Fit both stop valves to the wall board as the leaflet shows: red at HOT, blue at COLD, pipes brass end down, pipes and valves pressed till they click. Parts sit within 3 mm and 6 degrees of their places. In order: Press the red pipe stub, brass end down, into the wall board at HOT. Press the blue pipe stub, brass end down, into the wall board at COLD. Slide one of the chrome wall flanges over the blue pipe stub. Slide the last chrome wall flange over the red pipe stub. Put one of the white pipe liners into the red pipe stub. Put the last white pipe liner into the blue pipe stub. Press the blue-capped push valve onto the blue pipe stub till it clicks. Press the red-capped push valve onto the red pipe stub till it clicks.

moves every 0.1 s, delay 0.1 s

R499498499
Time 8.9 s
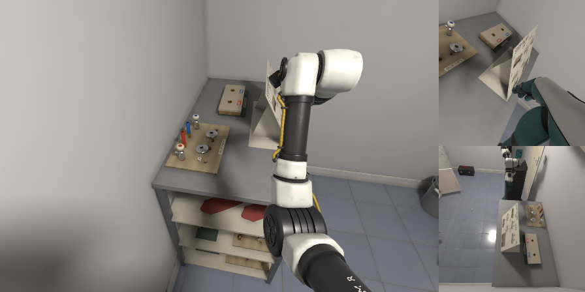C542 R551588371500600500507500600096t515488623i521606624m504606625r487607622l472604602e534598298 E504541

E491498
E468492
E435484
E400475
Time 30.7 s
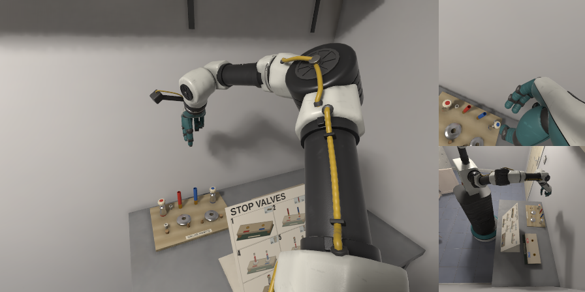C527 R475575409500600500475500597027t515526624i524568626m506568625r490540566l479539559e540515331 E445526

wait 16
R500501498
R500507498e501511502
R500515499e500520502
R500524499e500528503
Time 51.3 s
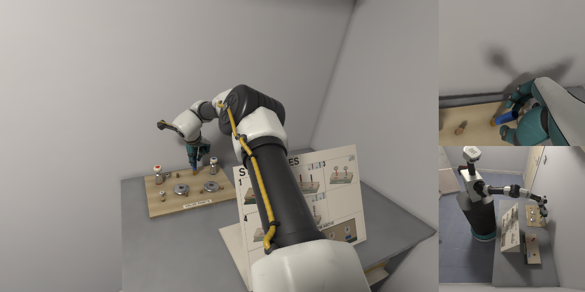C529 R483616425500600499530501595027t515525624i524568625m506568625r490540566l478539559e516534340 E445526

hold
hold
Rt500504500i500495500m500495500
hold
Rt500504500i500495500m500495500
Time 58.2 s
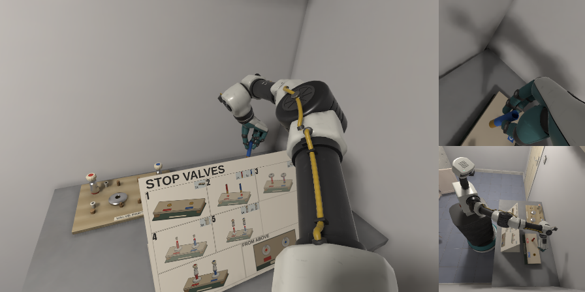C529 R537596425500600500586500551007t515534624i524556626m506556626r490542556l478542551e543531337 E445526

R531521489500510500500
R524518491500508500500
R514513493
R505506495501502500500
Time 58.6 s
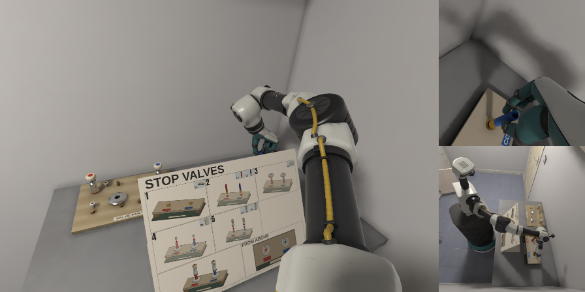C529 R547604422500600500591500542007t515534624i524556626m506556626r490542556l478542551e549536337 E445526

hold
hold
hold
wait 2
R501498498
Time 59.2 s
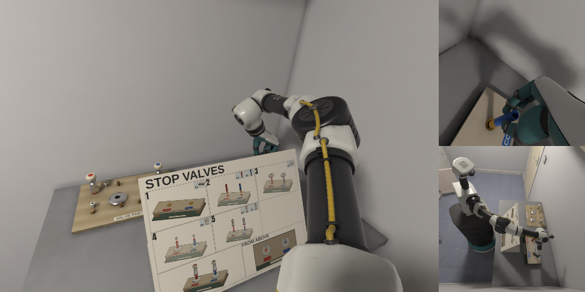C529 R548605422500600500591500540007t515534624i524556626m506556626r490542556l478542551e551537337 E445526

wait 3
R500499497500500498500
R499502497500500496500
R499503497
R499503498
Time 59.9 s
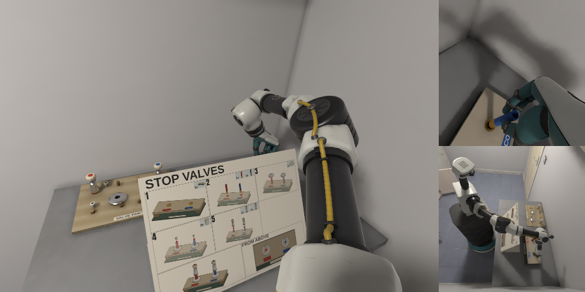C529 R548606422502600500591498540007t515534624i524556626m506556626r490542556l478542551e549537337 E445526

R500504498
R501505497
R501508497
R501509497
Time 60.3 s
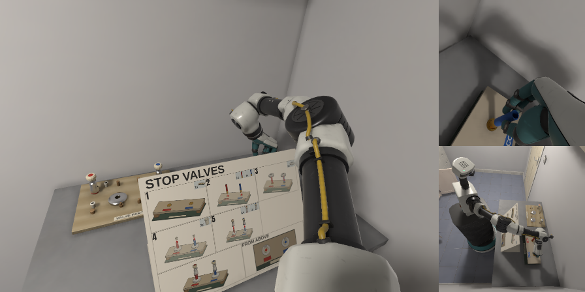C529 R548608422504600500591497540007t515534624i524556626m506556626r490542556l478542551e548537338 E445526

R500511498
R500509498
R500505498t500510497i499495498
R501501497
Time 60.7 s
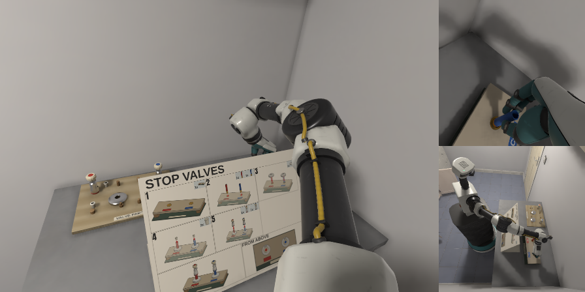C529 R548613422504600500591497540007t515534624i524556626m506556626r490542556l478542551e547539338 E445526

hold
hold
hold
R499500497t501517494i498492497m500491495
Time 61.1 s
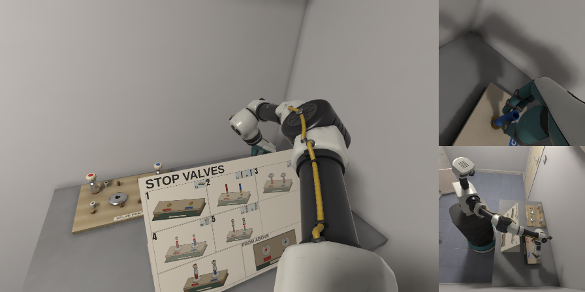C529 R548613422504600500591497540007t515534624i524556625m506556626r490542556l478542551e547539339 E445526

R499501497t502525489i497488495m499487493
R499503497t502526489
R500506497i497488495
R500509497t502523490i497487495
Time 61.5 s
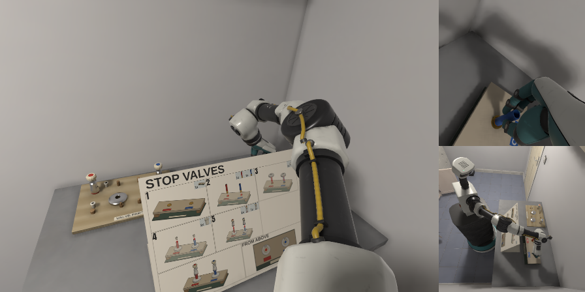C529 R547614422504600501591497540005t515536623i524555625m504556625r490542556l478542551e547539339 E445526

R500510496
R500510497
hold
R501506497t503522490
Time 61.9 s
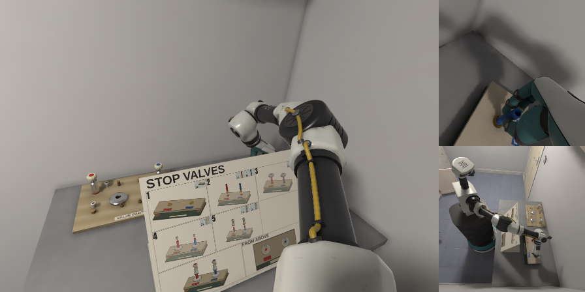C529 R547615422504600501591496540003t515537623i525556625m504556625r490542556l478542551e546540340 E445526

R501504497
R501502497
R501500497
R501500497
